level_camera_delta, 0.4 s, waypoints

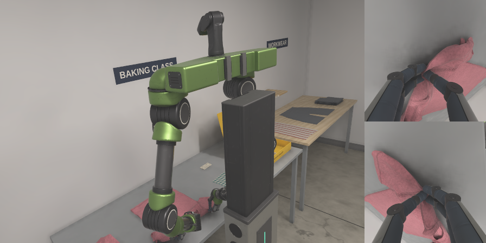R 72 1007 1245, -34 91 25, 35 37 -86, 0, tips 0 -5 146, 12 4 147, -12 6 147. L -139 1008 1054, -21 90 37, -82 -37 43, 0, tips 0 4 146, 12 -7 147, -12 -6 148. Base. Camera 1040, -3 32 95, 99 10 0

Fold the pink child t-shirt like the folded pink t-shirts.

R502504496499499499500t500525485i500480489m500480490 L503504497499500499500t500475485i500520490m500521489 B500500500
